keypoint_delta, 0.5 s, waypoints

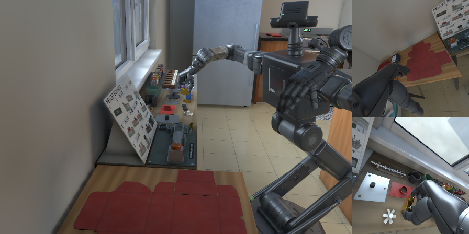R 61 483 1679, 0 100 0, -89 0 45, 24, tips 14 20 124, 14 72 125, 6 45 63, -10 43 56, -22 42 50. L 365 295 866, 0 100 0, 96 0 28, 96, tips 15 12 123, 21 -106 124, 4 -106 125, -13 -107 122, -28 -104 102. Base. Camera 630, 1 36 93, 100 -2 0

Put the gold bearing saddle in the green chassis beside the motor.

R478500298489500511514500489t502527493i504474492m500500500r500500500l501500500 L499501499 B500500500
